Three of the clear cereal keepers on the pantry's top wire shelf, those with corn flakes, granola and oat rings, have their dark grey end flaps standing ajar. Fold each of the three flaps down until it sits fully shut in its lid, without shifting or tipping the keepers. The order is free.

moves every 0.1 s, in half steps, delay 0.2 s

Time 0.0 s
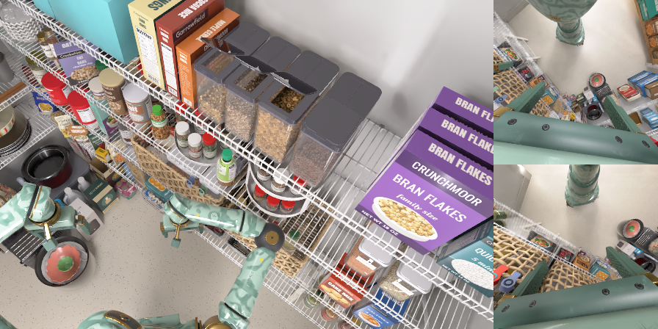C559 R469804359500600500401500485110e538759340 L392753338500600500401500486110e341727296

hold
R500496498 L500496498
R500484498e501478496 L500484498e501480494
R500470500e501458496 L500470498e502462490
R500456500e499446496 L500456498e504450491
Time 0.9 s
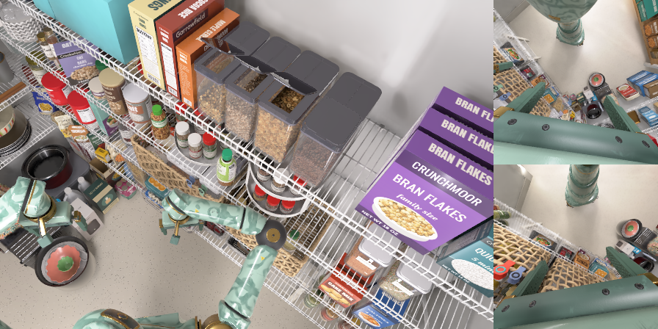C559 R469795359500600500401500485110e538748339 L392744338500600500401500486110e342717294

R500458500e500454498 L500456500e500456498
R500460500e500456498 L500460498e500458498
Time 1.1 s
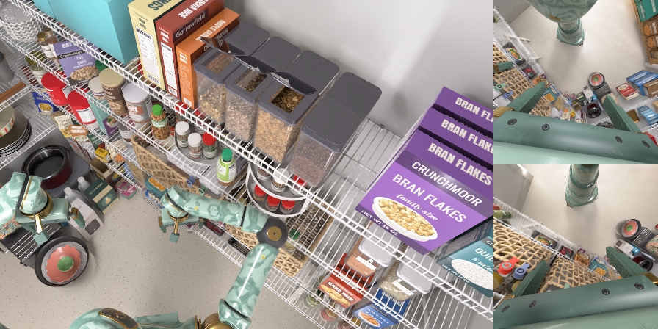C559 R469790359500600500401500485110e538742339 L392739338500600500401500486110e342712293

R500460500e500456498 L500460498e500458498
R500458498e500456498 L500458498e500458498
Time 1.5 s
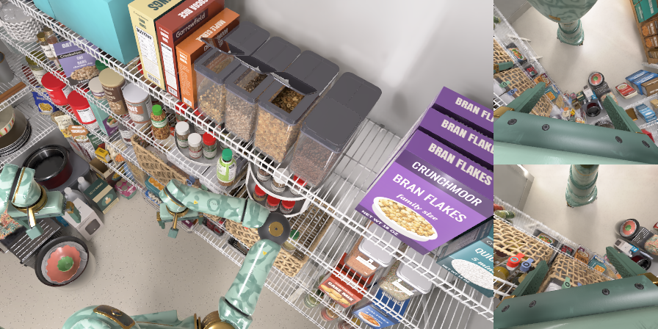C559 R469781359500600500401500485110e538733338 L392730338500600500401500486110e342703293

R500464500e500456500 L500464500e498460500
R500470500e500460500 L498470500e494464501
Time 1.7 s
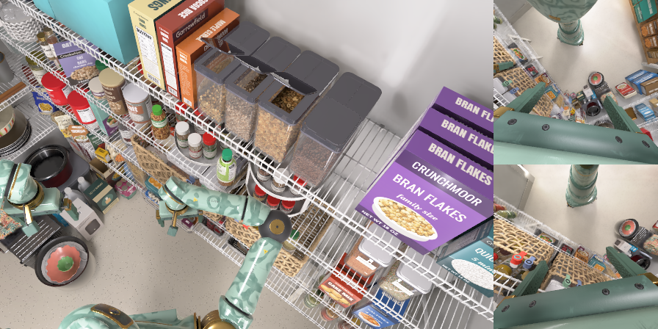C559 R469777359500600500401500485110e538728338 L392726338500600500401500486110e343698292

R500484500e500474500 L498482500e496478501
L500494498
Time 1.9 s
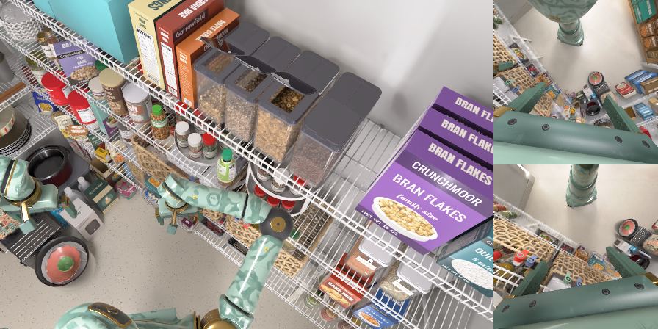C559 R469773359500600500401500485110e538724338 L392722338500600500401500486110e342694292

hold
hold
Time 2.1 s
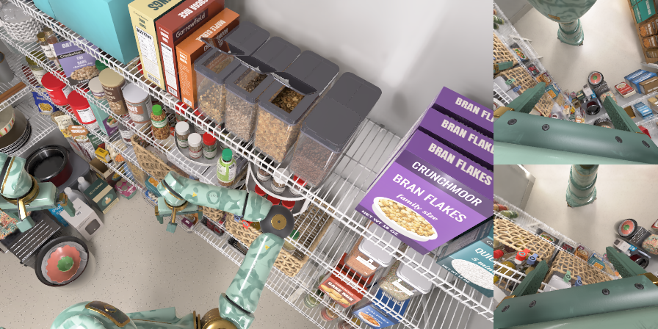C559 R469771359500600500401500485110e538720338 L392720338500600500401500486110e342691293

hold
R500492500502500500460
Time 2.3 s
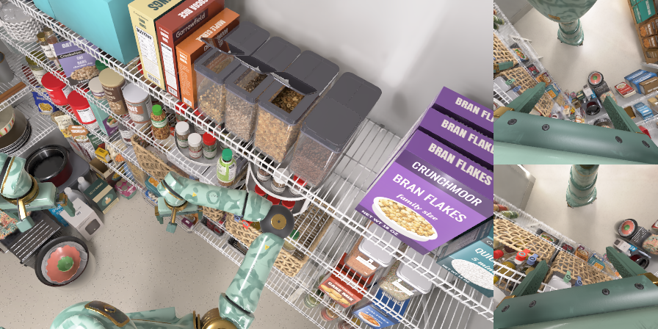C559 R469771359500600500401500485110e538720338 L392720338500600500401500486110e342691293

R501472504511502498460
R506448513519506496460
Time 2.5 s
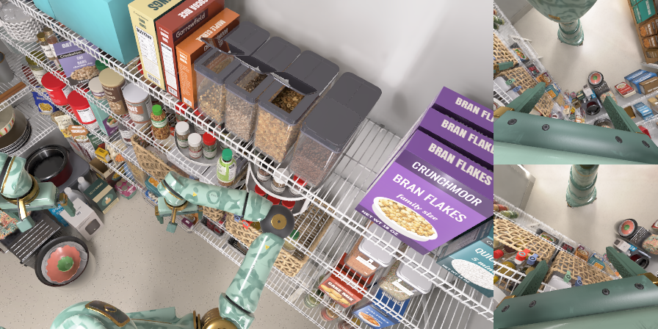C559 R469771359500600500401500485110e538720338 L392720338500600500401500486110e342691293

R508424520527510495460
R510410524534510494460
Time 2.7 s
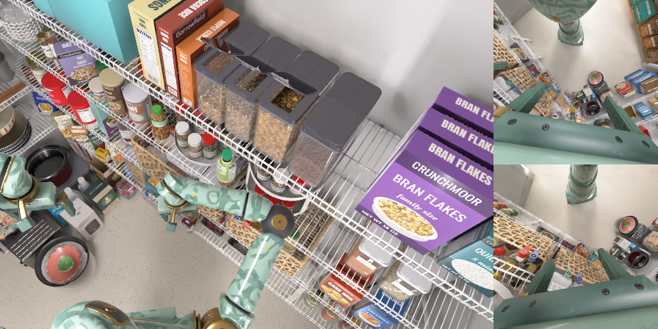C559 R469768360501600505401501486070e538719337 L392720338500600500401500486110e342691293

R512402525536510493460
R511400527536512493465
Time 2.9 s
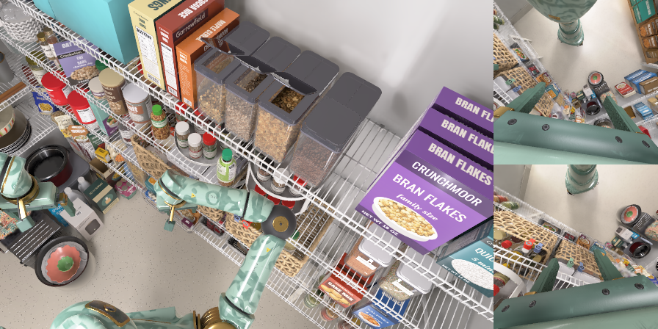C559 R470759363503599516401504490050e538714335 L392720338500600500401500486110e342691293

R511400527536512495500
R511402527536510493500
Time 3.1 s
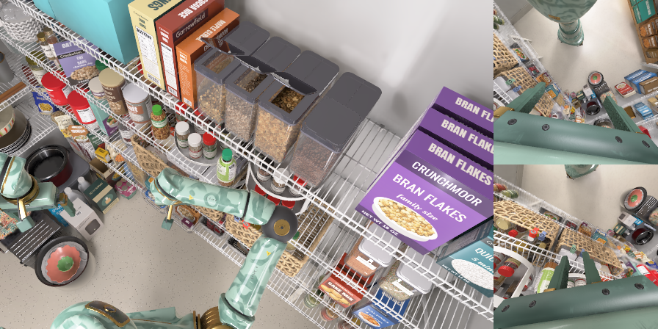C559 R471749366506596528400508495012e537708332 L392720338500600500401500486110e342691293

R511400527536510493500 L500500500
R512400525536512493500
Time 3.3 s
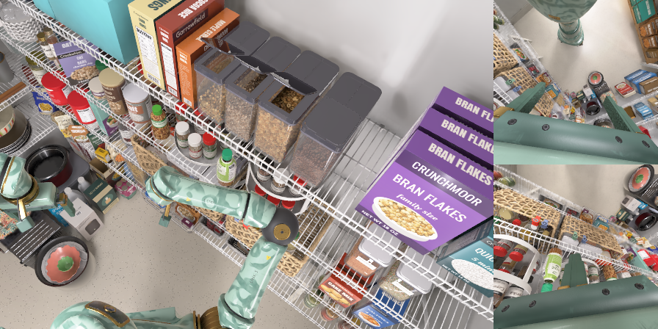C559 R472738368509591540400510500000e536702328 L392720338500600500401500486110e342691293

R512398525538512493500
R512396525538512493500
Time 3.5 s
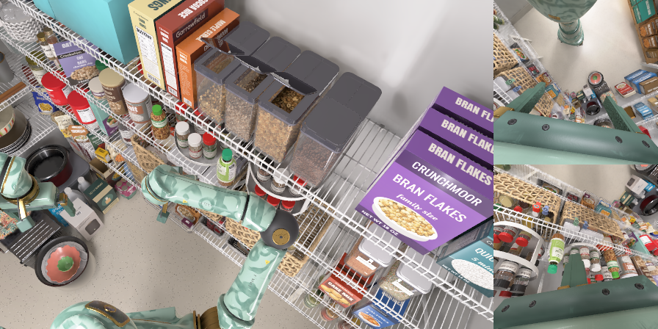C559 R474728371513585551401512505000e535697324 L392720338500600500401500486110e342691293

R512396525538510493500
R512396525536510493500
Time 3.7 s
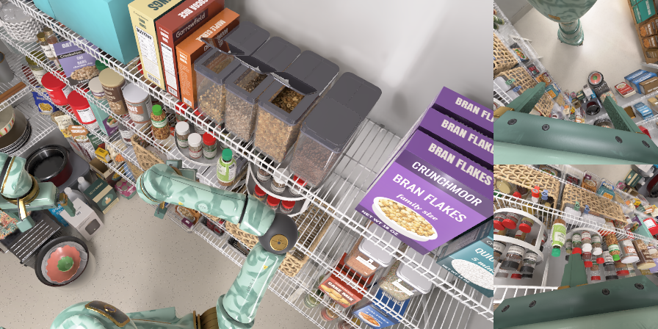C559 R475717374518577561402513512000e533692320 L392720338500600500401500486110e342691293

R512398523536512493500e479472473
R512398523536512493500
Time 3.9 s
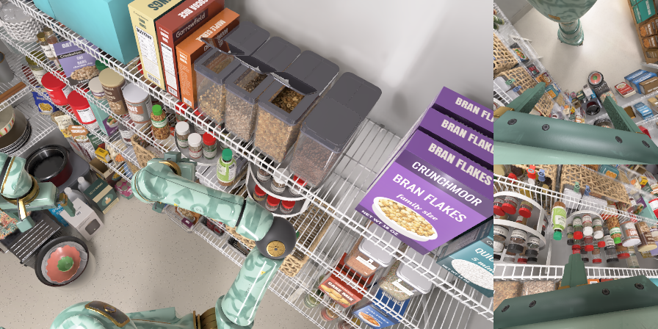C559 R476706376522568570402514517000e531687316 L392720338500600500401500486110e342691293

R512398523538510493500
R512394521538510493500
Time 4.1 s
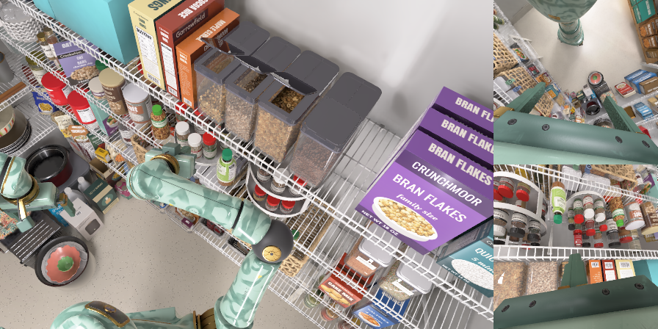C559 R477696379527558577404514523000e528684313 L392720338500600500401500486110e342691293

R513394519538512493500
R513394519538512493500
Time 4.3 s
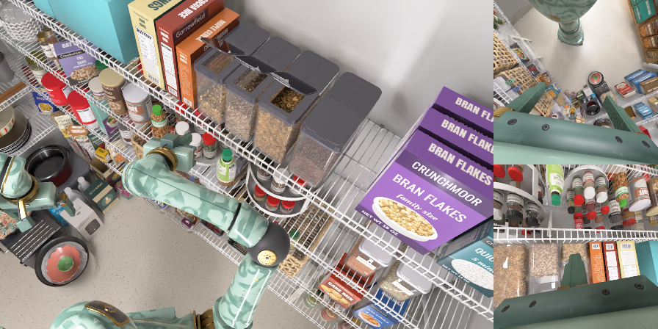C559 R479685381531546583405512529000e526682310 L392720338500600500401500486110e342691293

R512394521538510493500
R510396520536510493500e472492497
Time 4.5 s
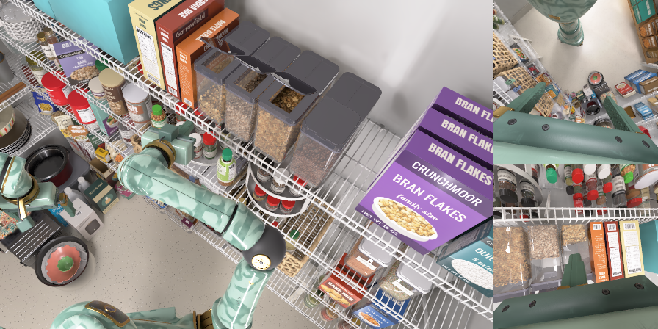C559 R480674383536534587407510535000e523679308 L392720338500600500401500486110e342691293

R511396518536510493500e469494502
R511400518536510493500
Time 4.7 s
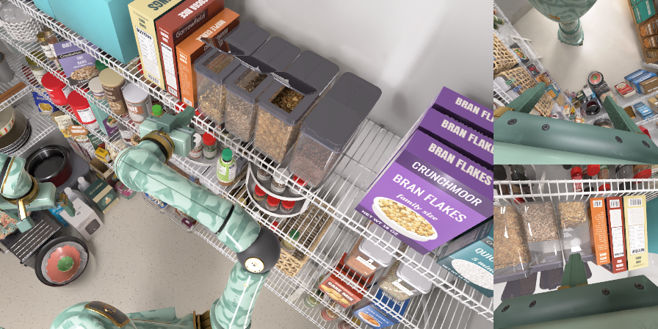C559 R481663385540522589408508539000e520678306 L392720338500600500401500486110e342691293

R509410516534510494500e466492496
R508428512527508495500e469492494
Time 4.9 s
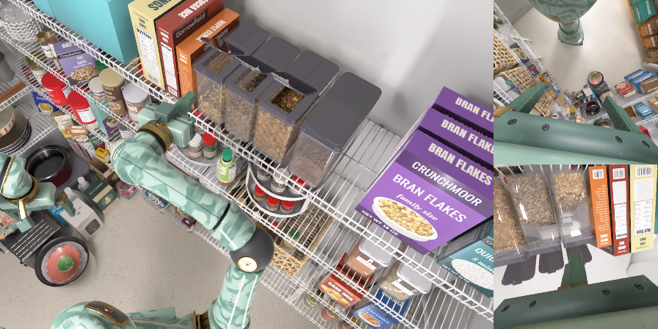C559 R482652387544510589410505543000e517677306 L392720338500600500401500486110e342691293

R503460505
hold
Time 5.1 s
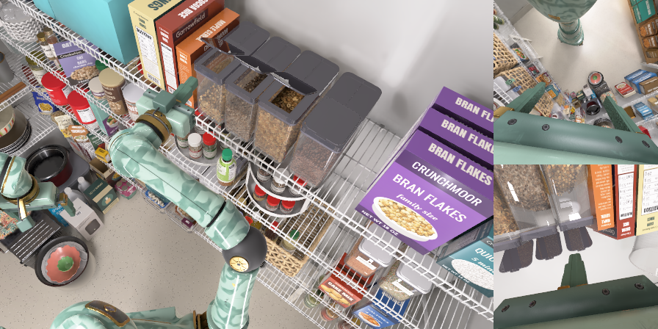C559 R483643389547499588412501547000e513676306 L392720338500600500401500486110e342691293

R500498500
R502500500502500500500
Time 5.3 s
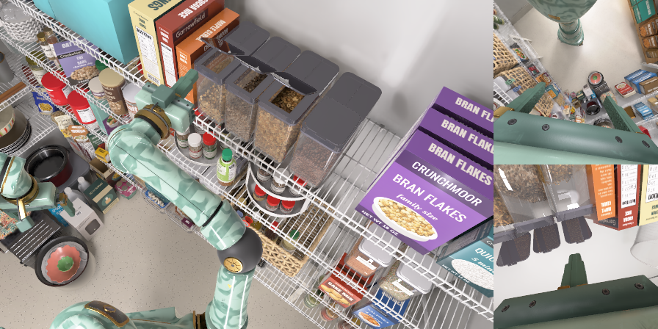C559 R484639389548495588412500548000e511676305 L392720338500600500401500486110e342691293

hold
hold
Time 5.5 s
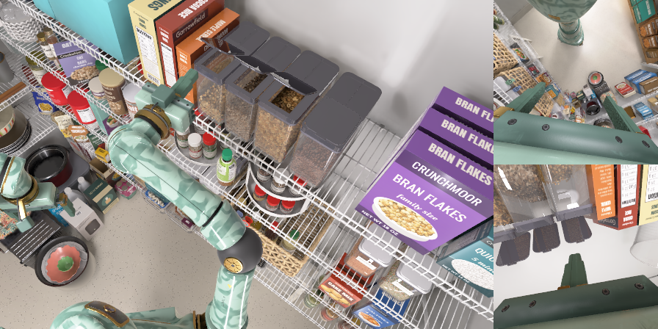C559 R484639389548495588412500548000e511676305 L392720338500600500401500486110e342691293

R507488518502500498500
R517472538505500497500
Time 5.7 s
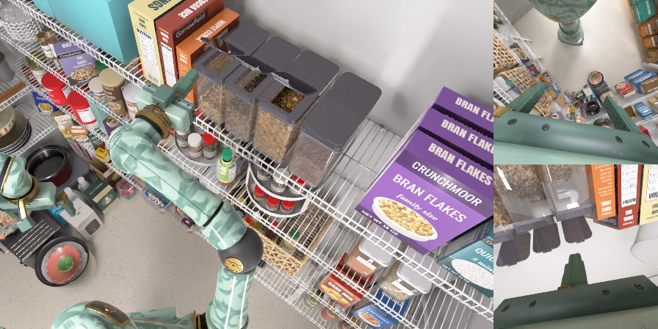C559 R484640389548495588412500548000e511676305 L392720338500600500401500486110e342691293

R531462561505500497500
R539456575507500495500e470518537
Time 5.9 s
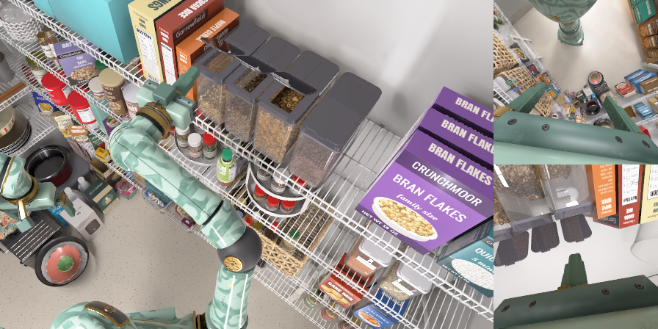C559 R485638392548493587412500548000e510676306 L392720338500600500401500486110e342691293

R543462586509500496500e465524544
R539474581509498496500e463526544
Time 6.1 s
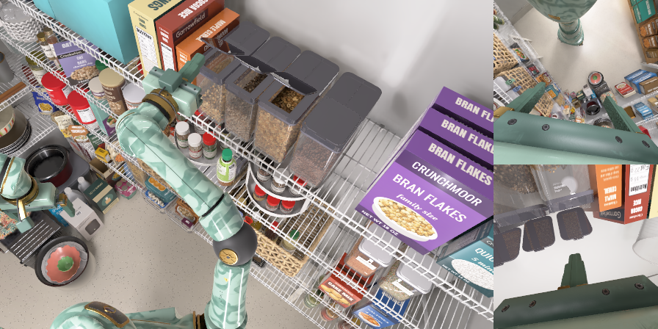C559 R488634398548492587412500548000e508677310 L392720338500600500401500486110e342691293

R527496560507498495500e481522533
R512514533e503512517
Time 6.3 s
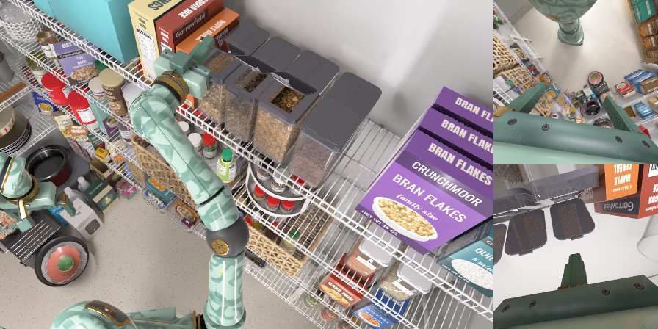C559 R493630408548488587412500548000e504680314 L392720338500600500401500486110e342691293

R497530504495500503500e515500499
R487542481484500509500
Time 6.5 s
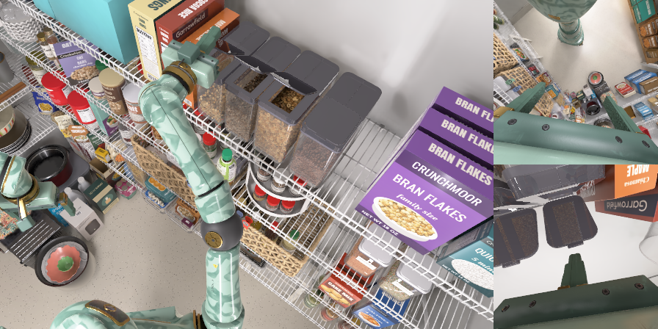C559 R495630414547486587412500548000e501682318 L392720338500600500401500486110e342691293

R485546475477500512500
R487550481475500513500
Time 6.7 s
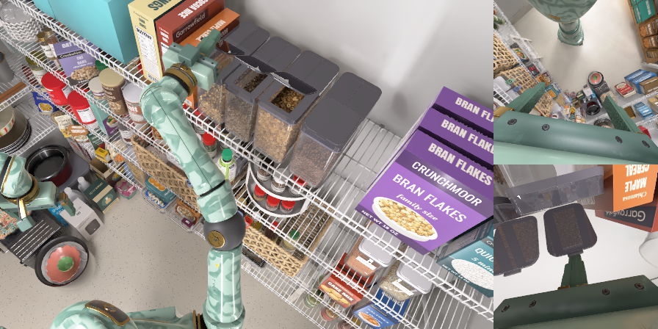C559 R494634413548489587412500548000e503683318 L392720338500600500401500486110e342691293

R493550495475500513500
R499548504477500514500
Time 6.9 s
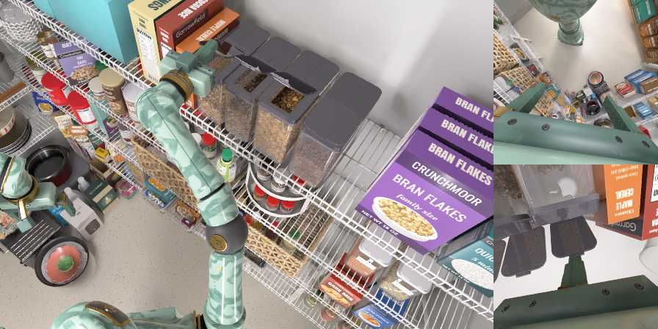C559 R493639411548499588412500548000e504681317 L392720338500600500401500486110e342691293

R505542505484500509500
R506534503491500504500
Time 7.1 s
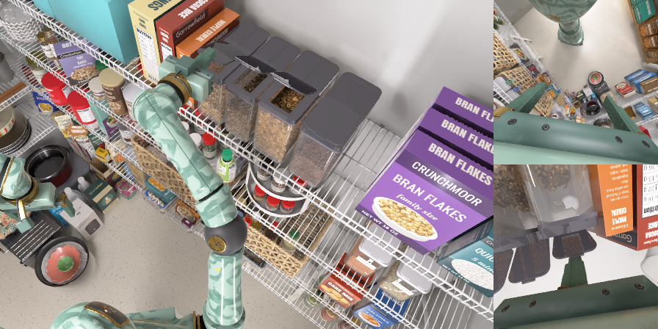C559 R492644410547509588412500548000e503681316 L392720338500600500401500486110e342691293

R506524501
R502518500
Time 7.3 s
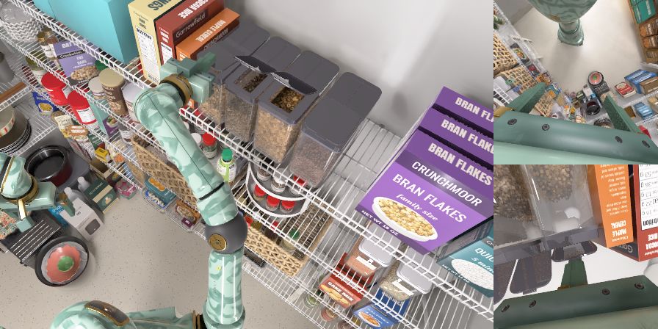C559 R492649411547514587412500548000e504681317 L392720338500600500401500486110e342691293

R500516500
R500520502498500502500
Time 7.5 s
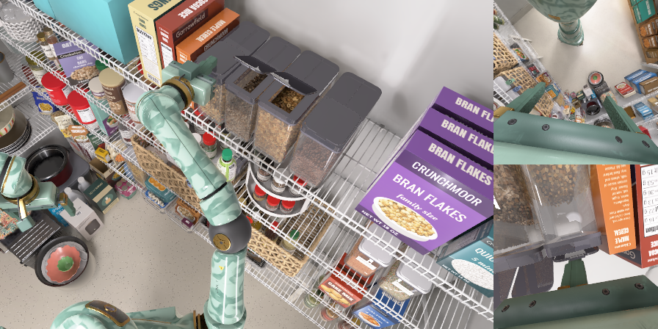C559 R493651412547515587412500548000e506681317 L392720338500600500401500486110e342691293

hold
hold
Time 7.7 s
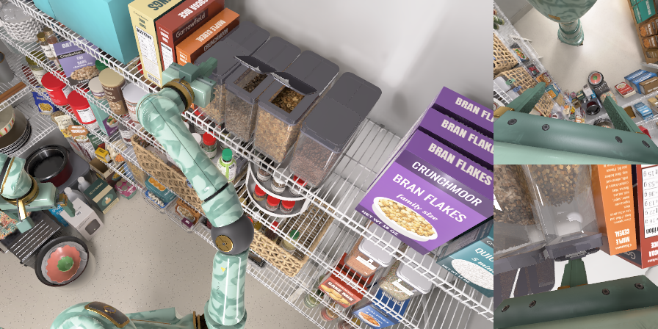C559 R493651411547514587412500548000e507681317 L392720338500600500401500486110e342691293

hold
hold
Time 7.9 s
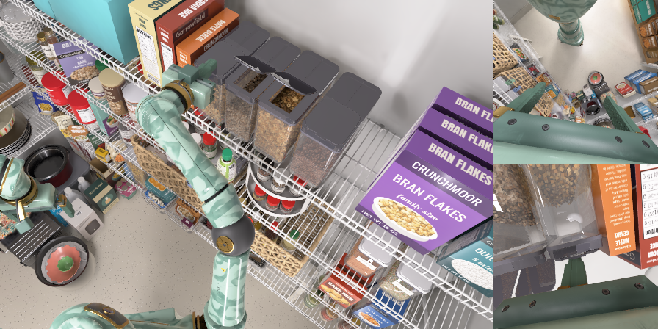C559 R493652411547514587412500548000e508681316 L392720337500600500401500486110e342691293

R498488500
R495460493
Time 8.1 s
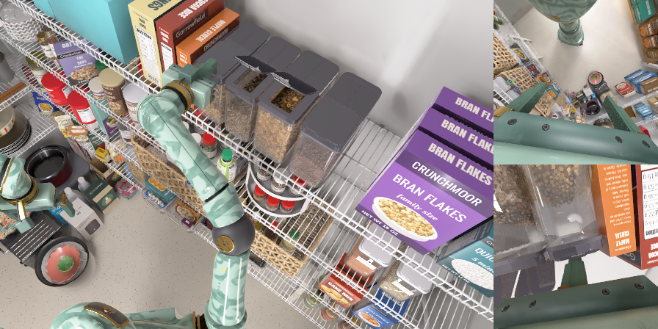C559 R493652411547514587412500548000e508681316 L392720338500600500401500486110e342691293

R498434489502500498500
R502426490507500495500
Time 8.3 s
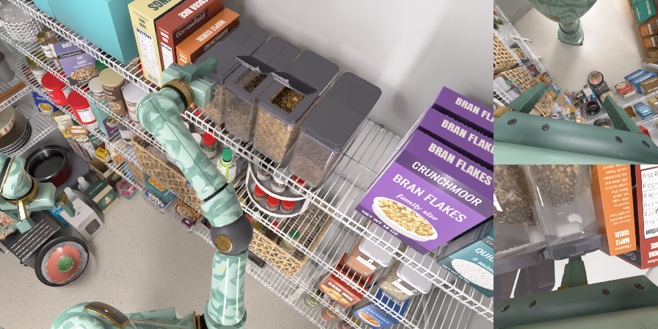C559 R493650411547515587412500548000e506681317 L392720338500600500401500486110e342691293

R508426489509500496500
R534434484509500496500
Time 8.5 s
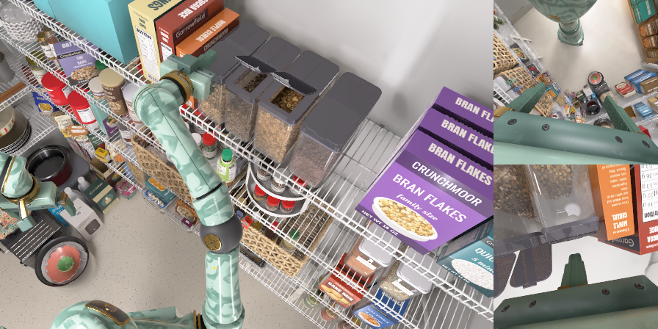C559 R493643410547514587412500548000e501681317 L392720338500600500401500486110e342691293

R567444480509500496500
R594460475509500496500
